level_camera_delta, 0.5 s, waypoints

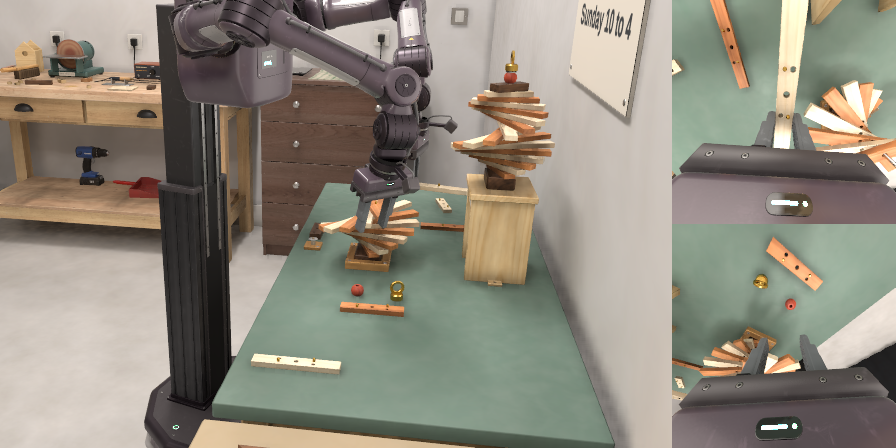R 82 466 1280, -15 96 25, -84 0 -54, 44. L 195 475 1603, 1 100 0, -37 1 -93, 23. Base. Camera 627, 1 34 94, 100 -2 0

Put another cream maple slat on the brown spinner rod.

R410559332486439485501 L400387424500561500477 B500500500
